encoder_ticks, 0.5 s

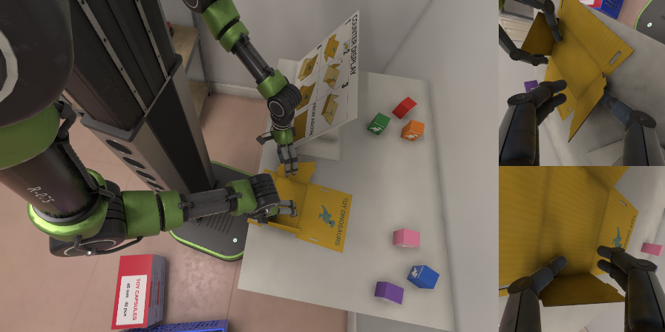R joints -39 -23 90 0 -70 14, 301 -71 36, 55 25 -80, 72 33 60, 45, tips 0 -31 146, 12 30 147, -12 30 147. L joints -22 -30 93 5 -56 -35, 269 75 47, 43 -61 -67, -38 55 -74, 45, tips 0 32 146, 12 -30 147, -12 -30 147. Torso joints 840. Base. Camera 255 -287 844, -12 37 -92, 94 35 2
1609,1787,3077,2053,1247,2205,45,0,-31,146,12,30,147,-12,30,147,1797,1703,3106,2107,1413,1645,45,0,32,146,12,-30,147,-12,-30,147,840,0,0,2048

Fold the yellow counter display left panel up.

1608,1788,3060,2055,1262,2206,76,0,-62,145,12,31,147,-12,31,147,1601,1731,3131,2076,1372,1858,45,0,32,146,12,-31,147,-12,-31,147,839,0,0,2048
